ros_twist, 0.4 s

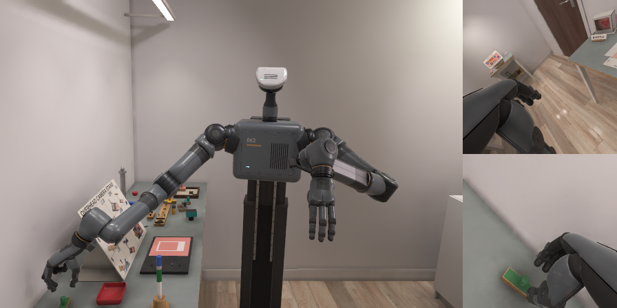R 615 -599 85, 0 1 -100, 39 -92 -1, 36, tips 17 21 123, 26 73 125, 6 73 124, -13 41 66. L 587 152 335, 0 0 -100, -100 0 0, 96, tips 17 13 122, 29 -106 123, 6 -107 125, -18 -107 121. Base. Camera 1497 33 716, -97 -13 -20, -14 99 3

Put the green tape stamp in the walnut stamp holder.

right_twist: {linear: {x: 0.015, y: 0.006, z: -0.025}, angular: {x: 0.00, y: 0.00, z: 0.00}}
right_gripper: {position: 0.018}
right_thumb: {thumb_x: 0.000, thumb_y: 0.023, thumb_z: 0.000}
right_index: {index_x: -0.002, index_y: -0.032, index_z: -0.003}
right_middle: {middle_x: 0.000, middle_y: -0.025, middle_z: 0.000}
right_ring: {ring_x: 0.000, ring_y: 0.000, ring_z: 0.000}
left_twist: {linear: {x: 0.000, y: 0.000, z: 0.000}, angular: {x: 0.00, y: 0.00, z: 0.00}}
left_gripper: {position: 0.096}
left_thumb: {thumb_x: 0.000, thumb_y: 0.000, thumb_z: 0.000}
left_index: {index_x: 0.000, index_y: 0.000, index_z: 0.000}
left_middle: {middle_x: 0.000, middle_y: 0.000, middle_z: 0.000}
left_ring: {ring_x: 0.000, ring_y: 0.000, ring_z: 0.000}
cmd_vel: {linear: {x: 0.000, y: 0.000}, angular: {z: 0.000}}
